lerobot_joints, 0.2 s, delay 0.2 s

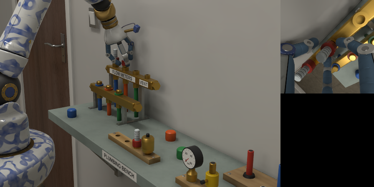R joints 10 26 18 86 -25 50 -150, 641 -13 204, 36 -16 -92, -90 18 -39, 38, tips 0 -27 147, 23 14 147, -23 14 146. Torso joints 528. Base. Camera -685 -931 541, 81 52 -28, 54 -84 0
{"j1.pos": 10.4, "j2.pos": 26.0, "j3.pos": 18.5, "j4.pos": 86.1, "j5.pos": -24.5, "j6.pos": 50.5, "j7.pos": -150.1, "grip.pos": 27, "thumb_x.pos": 0.0, "thumb_y.pos": -27.1, "thumb_z.pos": 147.0, "index_x.pos": 23.4, "index_y.pos": 13.7, "index_z.pos": 147.2, "middle_x.pos": -22.6, "middle_y.pos": 13.6, "middle_z.pos": 146.1, "t1.pos": 527.8, "forward.pos": 0.0, "left.pos": 0.0, "turn_left.pos": 0.0}

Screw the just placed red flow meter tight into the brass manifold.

{"j1.pos": 11.9, "j2.pos": 26.3, "j3.pos": 20.7, "j4.pos": 86.1, "j5.pos": -25.8, "j6.pos": 50.9, "j7.pos": -160.5, "grip.pos": 26, "thumb_x.pos": 0.0, "thumb_y.pos": -26.7, "thumb_z.pos": 146.5, "index_x.pos": 23.2, "index_y.pos": 13.7, "index_z.pos": 147.2, "middle_x.pos": -22.9, "middle_y.pos": 13.8, "middle_z.pos": 146.2, "t1.pos": 527.8, "forward.pos": 0.0, "left.pos": 0.0, "turn_left.pos": 0.0}
